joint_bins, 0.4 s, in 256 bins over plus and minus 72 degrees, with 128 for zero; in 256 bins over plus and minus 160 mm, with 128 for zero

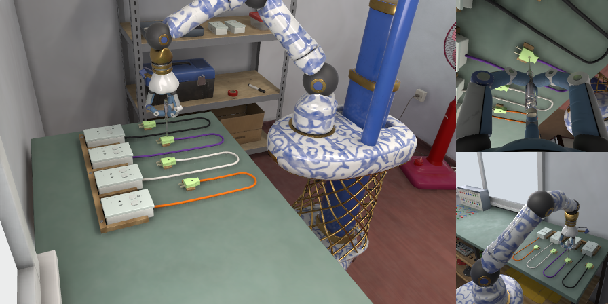R joints 43 38 44 88 -29 69 -170, 537 -119 102, -6 -2 -100, -100 4 6, 8, tips 0 -13 132, 8 6 131, -11 6 131. Torso joints 429. Base. Camera 831 964 686, -36 -76 -54, -92 40 5

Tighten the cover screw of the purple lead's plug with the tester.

128 129 128 129 128 127 128 0 128 128 128 128 128 128 128 128 128 128 128 128 128
